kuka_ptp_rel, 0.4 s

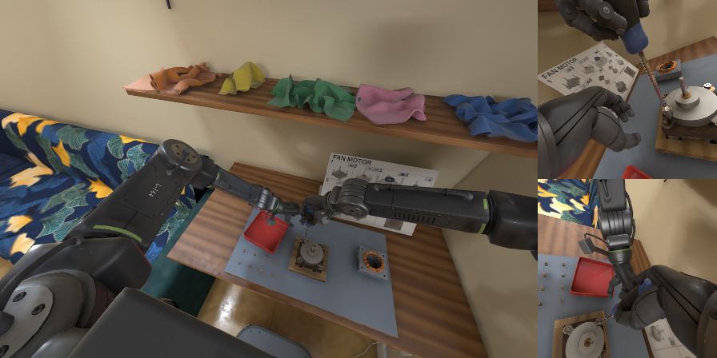R joints 93 28 -114 106 69 -38 43, 470 10 248, -15 2 -99, 66 75 -9, 19, tips 12 22 104, 20 52 105, 5 56 105, -8 36 46, -18 35 43. L joints 82 27 -133 81 45 12 55, 518 45 126, -7 -32 -94, -59 78 -22, 26, tips 12 -20 104, 20 -59 106, 5 -58 105, -8 -34 55, -18 -33 50. Torso joints 841. Base. Camera 131 28 753, 66 23 -71, 33 -94 0

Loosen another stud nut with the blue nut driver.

R: PTP_REL {A1 -3.74, A2 -2.13, A3 4.00, A4 2.98, A5 -10.70, A6 -16.42, A7 25.18}
R: GRIP(3.9)
L: PTP_REL {A1 0.01, A2 0.02, A3 -0.02, A4 0.04, A5 0.15, A6 0.00, A7 -0.16}
L: GRIP(25.9)
